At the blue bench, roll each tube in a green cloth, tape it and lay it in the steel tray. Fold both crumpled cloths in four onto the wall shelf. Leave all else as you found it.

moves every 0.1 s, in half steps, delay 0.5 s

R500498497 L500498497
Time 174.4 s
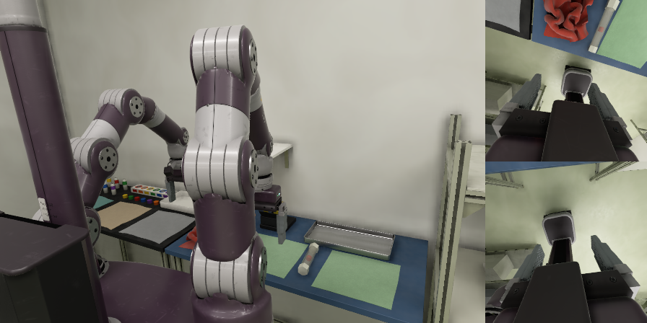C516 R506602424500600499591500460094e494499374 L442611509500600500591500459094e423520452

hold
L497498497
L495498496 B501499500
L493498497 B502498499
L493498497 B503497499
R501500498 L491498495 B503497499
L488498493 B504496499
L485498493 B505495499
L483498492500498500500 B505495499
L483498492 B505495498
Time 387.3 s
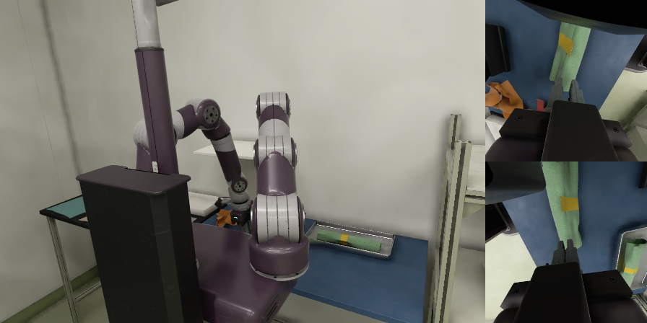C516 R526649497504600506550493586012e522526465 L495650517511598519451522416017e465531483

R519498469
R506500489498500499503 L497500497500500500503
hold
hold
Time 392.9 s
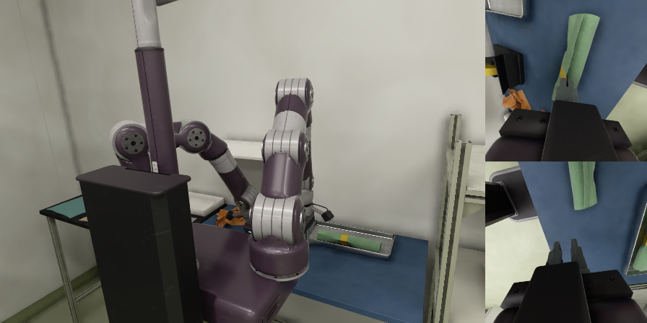C516 R540645477501600500550500587021e532521456 L509653507522590538455544422002e461544467

L496504492508500496500e505504494
L496506492508500496500e508504496
Re499500502 L498504493507500495500e508504496
L498504493504500495500e503506497
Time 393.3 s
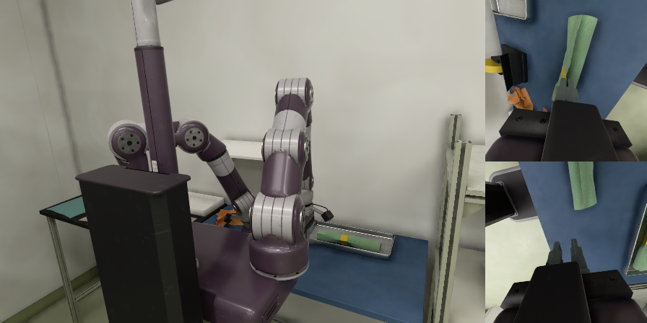C516 R540645476501600500550500587021e532520456 L509653506525586544456550425002e461543466

Le500504497
L498498499
hold
hold
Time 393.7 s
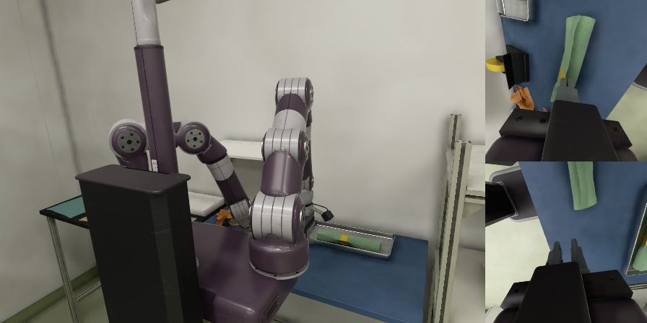C516 R540645476501600500550500587021e532520457 L508654504528583548458556428002e463544465

R494498513499500502494 L498502496503500500500
R491500531497500503487 L497504495504500498500
R483502550496500502500 L495508496505500497500
R474502561495500503495 L495510496505500497500
R465504559495500503500 L497508495505500497500
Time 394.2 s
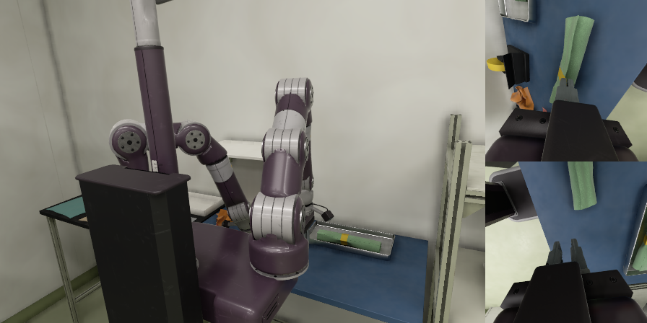C516 R540645477501600500550500587021e532520457 L508654504529582549459557429002e463544464

R459508554497500503500 L497506495505500497500
R449510551497500503500 L497506495505500497500
R440512552 L498506496
R439516551499500502500 L498506499504500498500
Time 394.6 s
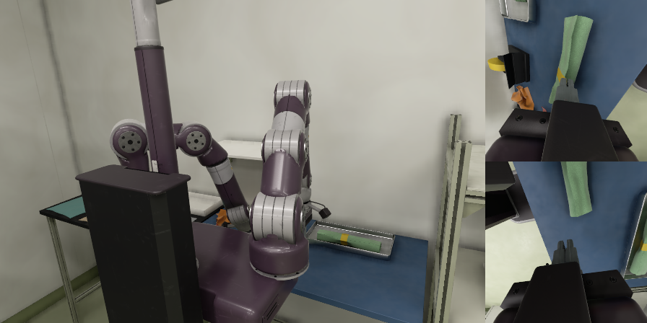C516 R538645483499600498550502586005e531522459 L508655503530581551460559430002e464545464

R440518546 L498504499504500498500
R448520535500500503500 L498504496504500498500
R459520526500500503500e490516510 L498504496504500498500e514506501
R471520517 L500504497e516504503
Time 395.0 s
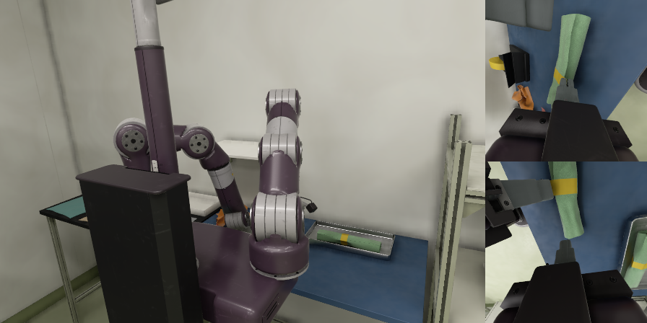C516 R530647495498600494550507586000e525528466 L507657503531578554461563432002e466547463

R478522511 L501504498503500497500e513504503
R486518504 Le510506500
R492514501 L498502499503500500500
hold
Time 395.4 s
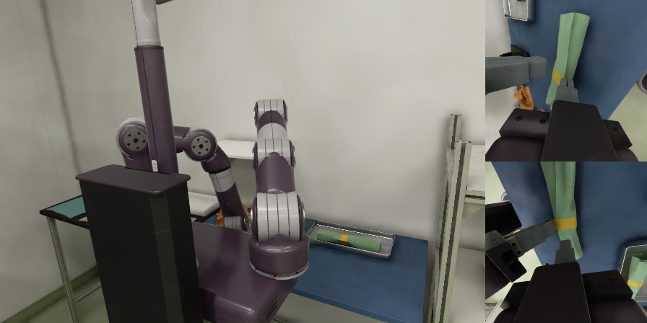C516 R516652506497600492550508586000e516536473 L507659502532576556462565434002e468549463

hold
hold
hold
hold
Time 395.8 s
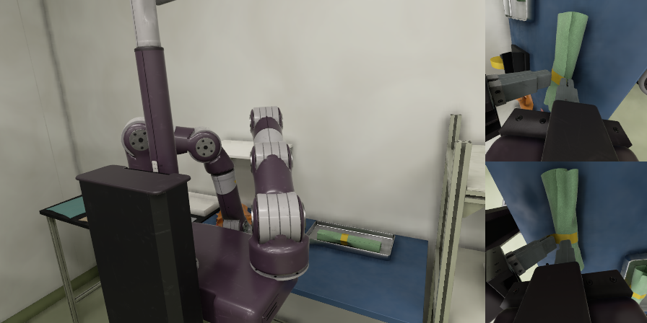C516 R512656508496600492550509586000e514539475 L507660502533575557463566435002e470549463

R500502497
R500504497
R498508499
R498508499
R500510497
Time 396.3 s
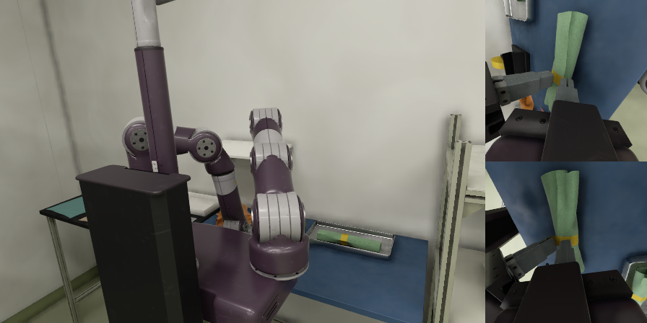C516 R512657508496600493550508586000e514540475 L507660502533575558463567435002e471550463

R500510497
R500508497
R498506499
R500498497
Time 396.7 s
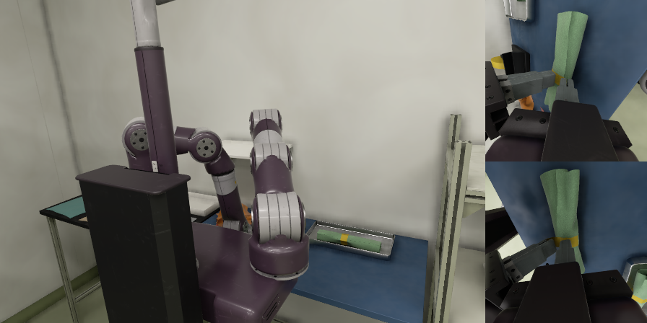C516 R512658508496600492550509586000e514541476 L507660502533575558463567435002e471550463

R500498497
hold
hold
hold
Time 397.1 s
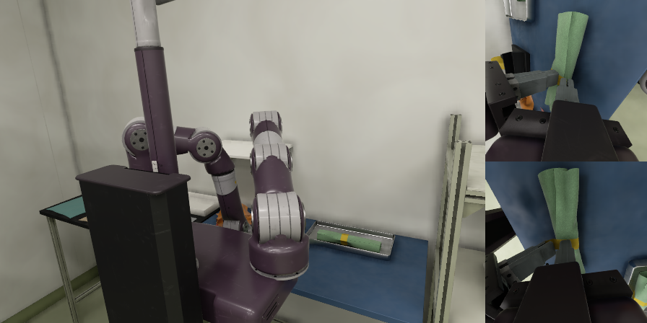C516 R512660508496600493550508586000e514543476 L507660502533575558463567435002e471550463

hold
hold
hold
R500502497
R500504497
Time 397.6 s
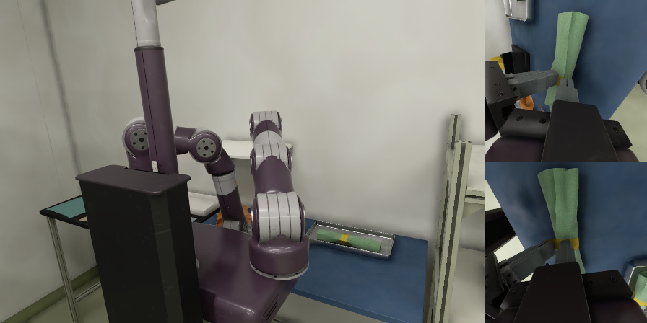C516 R512660508496600493550508586000e514542476 L507660502533575558463567435002e471550463

R500504497
hold
R498506496
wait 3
L500500500501500498500
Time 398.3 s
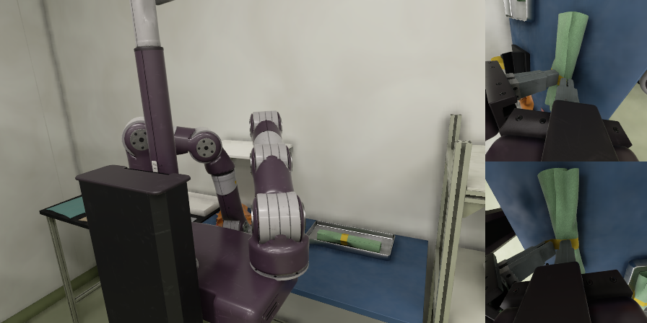C516 R512660508496600493550508586000e514543476 L507660502533575558463567435002e471550463

L500502500504500498500e507506498
L500502500505500497500e513510497
L503502500507500495500e514510498
L502504501508500496500e514514498
R500504497 L502506501508500496500
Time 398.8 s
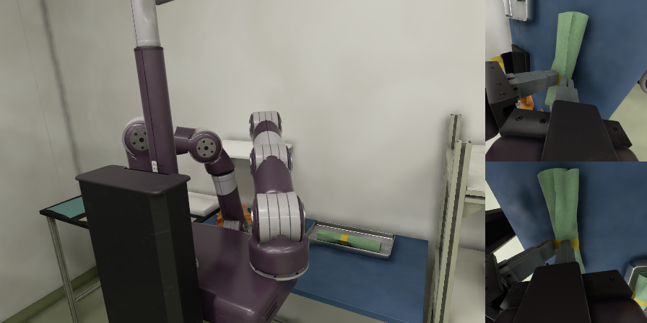C516 R512660508496600493550508586000e514543476 L507660502533575558463567435002e471550463

L502504501507500495500e511514499
R500506497 L502504501507500495500e516512500
L503504503505500497500e516512503
L503504503504500498500e513510503
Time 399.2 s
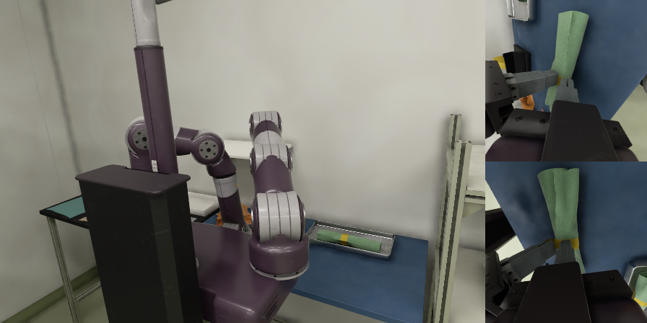C516 R512660508496600493550508586000e514542476 L507661503535572560464570438002e473552463

L502502504e509506505
L502502501e507506503
L502502501501500498500e505504504
Le503504503
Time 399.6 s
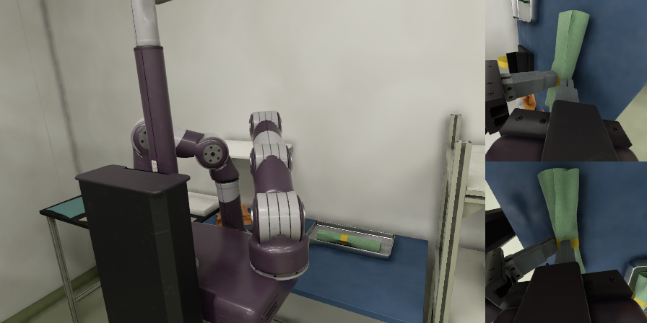C516 R512660508496600493550508586000e514543477 L508662503537568564466574441002e476555463

hold
hold
L500500500
hold
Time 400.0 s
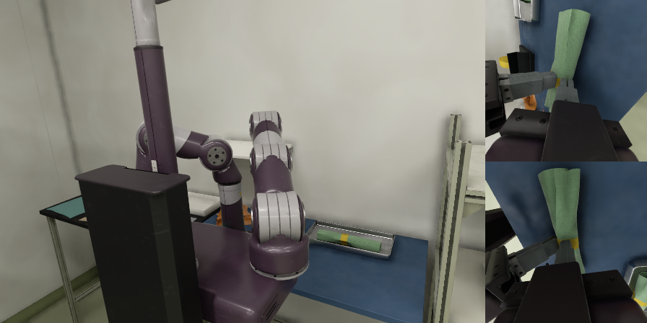C516 R512660508496600493550508586000e514543477 L508663504537566565467575443002e478556464

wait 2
L500500500500500500510
L500500500500500500505
L502502501500500500496
L500502500
L500502497500502500505
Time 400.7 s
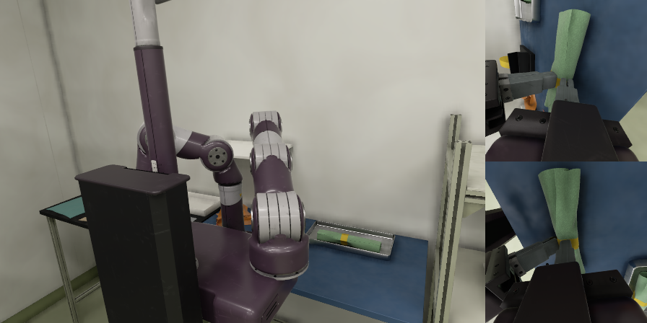C516 R512660508496600493550508586000e514543477 L508663504537566565467575443002e478556463

L500504497e506502502
L498504499500500500504e506504502
L500504497e503504500
L500502497e500502500
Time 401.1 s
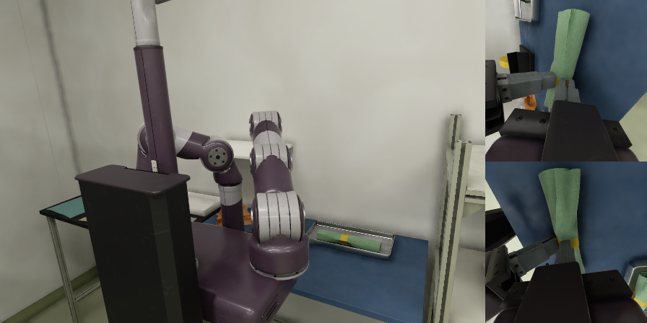C516 R512660508496600493550508586000e514543477 L508663504537566565467575443005e478556463

L498502499e502502501
Le502502501
L498502499
hold
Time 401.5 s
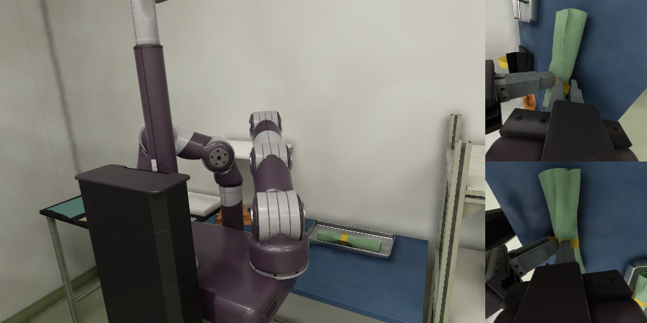C516 R512660508496600493550508586000e514542477 L508664503538566565467575443014e479557463

hold
L497500497499500502500
L495496493496500502503
L493490489495500503500
L491486485491500505500
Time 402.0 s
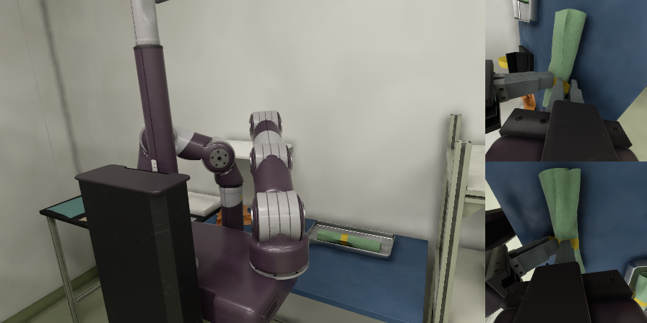C516 R512660508496600493550508586000e514542477 L508664503538565565467576443014e479557463

L490486484487500507500
L493486487485500509500
L493490489488500508500
L496492492491500505500
L499494494
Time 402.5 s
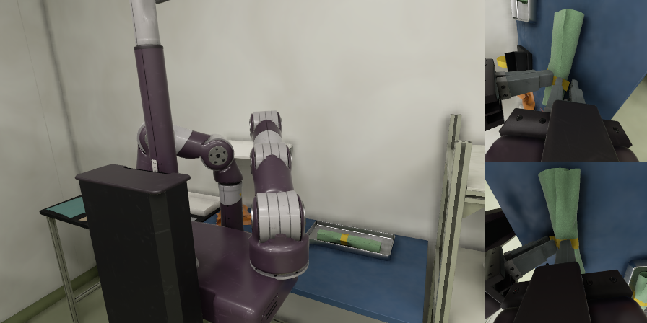C516 R512660508496600493550508586000e514542477 L507663501537568563466573441017e479555463

L500496497
hold
hold
hold
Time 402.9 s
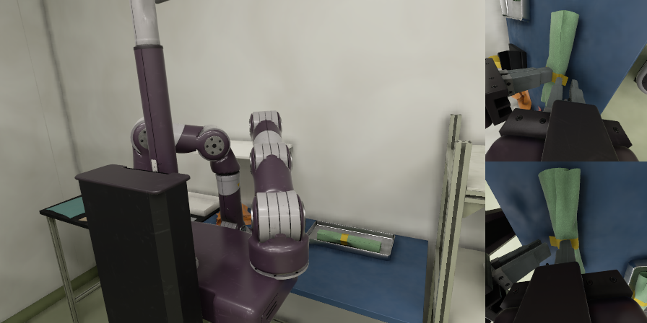C516 R512660508496600493550508586000e514542477 L505660499533576556462565434017e476548463

hold
L500500500
hold
L500500500
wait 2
R500504497499500502500 L489490504497500503500
R500502497499500502510 L477480512493500505503
R500500497499500502506 L465472521489500507500
R497498497500500500505 L457468525487500507500
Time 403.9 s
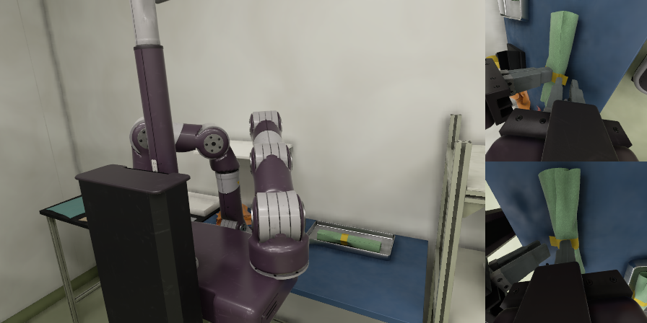C516 R512660508496600493550508586000e514542477 L505660499532577556462564434017e476547463

R498494499 L457470527485498509500
R498492499501500498508 L462472528484498510500
R498490499504502498500 L471476536483500512500
R498486499505502497508 L478478546479500514503
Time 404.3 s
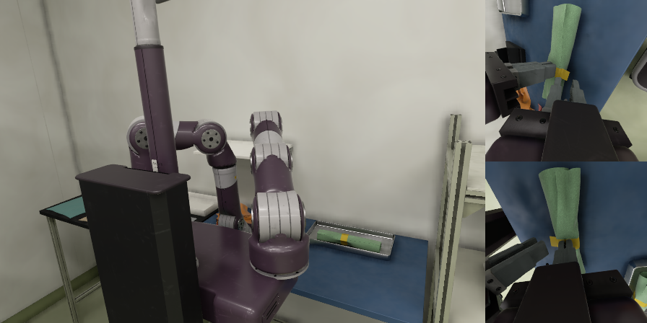C516 R512660508495600492550509586002e514542477 L501657501530580552460560431020e472542467

R500486500507500495500 L486482556477500515500
R501488498508500496511 L492484558479500514500
R500492497507500498500 L497488542483498512500
R500496497505500497500 L497492523488498508500
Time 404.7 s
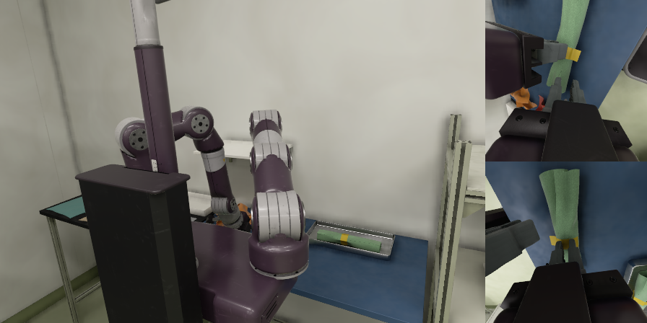C516 R512659508496600493550508586013e514542476 L494651507525587543457550425020e465535471

R498498496504500495500 L499496514492500507500
R498498496505500497500 L499496514493500505503
R498498496505500497500 L500492516493500505500
R500498497505500497500 L500492516493500505500
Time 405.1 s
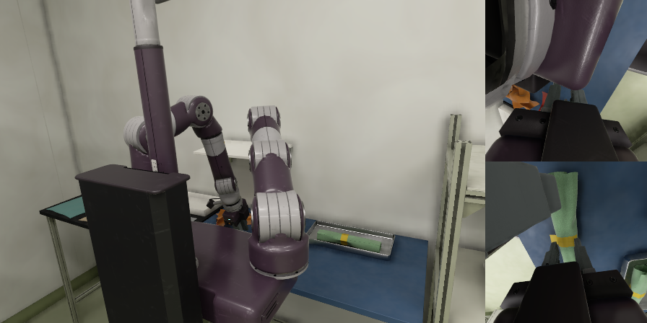C516 R512656508499600499551502586032e513538474 L491648519516595527452531418023e465527486

R498498499504500498500 L500498510495500503500
hold
R500498497 L500498500
Le498500499
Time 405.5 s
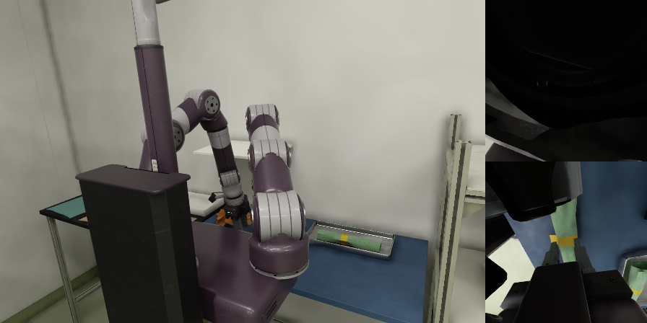C516 R512656508501600502551498586032e512537474 L491647522512597521451524416026e468525492

Le497502497
Re500502500 Le493506489
hold
Re500502503 Le495504493
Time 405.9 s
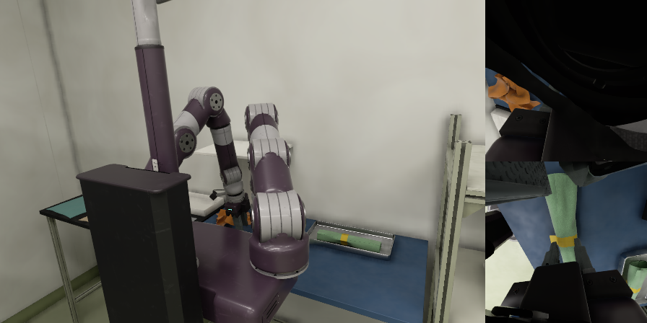C516 R511656508502600504551495586032e511536473 L490647524510598518451521415026e470524497

Le497502497
Re500502503 Le493506492
Re500500503 Le492508488
Re500500503 Le490508487
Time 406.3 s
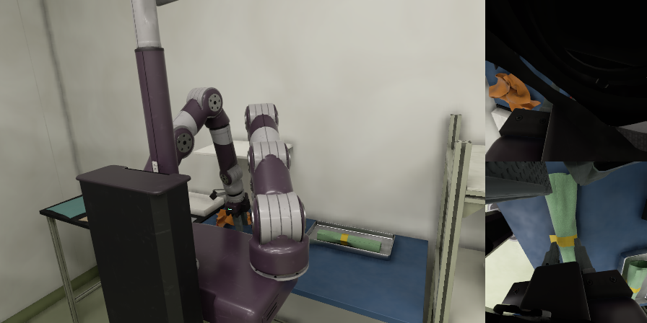C516 R511656508502600504551495586032e511537473 L491646524510598518451521415026e470524496

R500500497501500498500e502500501 Le488508486
R501500496505500497515e498498499 L499496502497500503503e492508494
R499500492512500492500e489492494 L500492516488500508500e507500523
R496500489517500488519 L501492527479500514500
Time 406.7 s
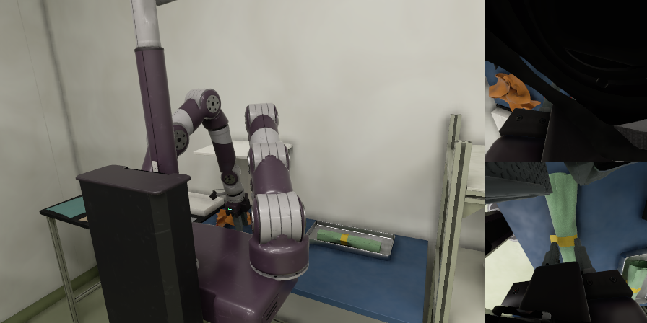C516 R511656508502600504551495586032e511536473 L491646525510598519451521416026e468525494

R492502491520500488500 L496494527477500512500
R489504491522500489500 L487490520480500509500
R490506490523500488503 L473488514484500507500
R493510489524500486500 L459486519489500507500
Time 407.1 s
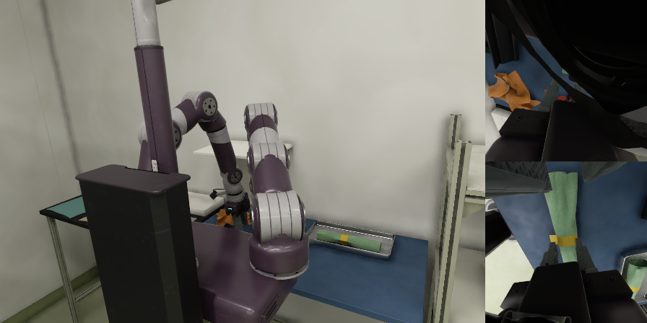C516 R511656507505600508551490586047e510536473 L490646526508599515450517415029e467526494

R496514492523500488500 L450486521493500505500
R499514494518500491500 L452490518496500505500
R501510496513500493500 L463494511497500503500
R503506497 L479496504
